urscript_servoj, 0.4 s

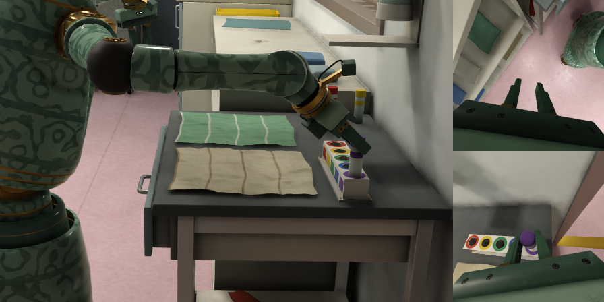R joints 103 106 -87 91 -96 46 -17, 501 -684 885, 73 -15 -67, -20 -98 0, 26. L joints 110 52 -68 137 -130 132 -53, 422 198 921, 17 0 -99, -99 0 -17, 30. Torso joints 153. Base. Camera -284 -1596 1258, 46 83 -32, 88 -48 3
servoj([1.7906, 1.8422, -1.5138, 1.5804, -1.6787, 0.8006, -0.3034]) # right
rq_move(195) # right
servoj([1.9153, 0.9105, -1.1889, 2.3900, -2.2766, 2.2964, -0.9312]) # left
rq_move(185) # left
set_torso([0.153])
set_base([0.000, 0.000, 0.0000])

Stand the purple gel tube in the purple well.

servoj([1.7840, 1.8384, -1.5405, 1.5762, -1.6624, 0.7622, -0.2987]) # right
rq_move(198) # right
set_base([0.000, 0.000, 0.0001])
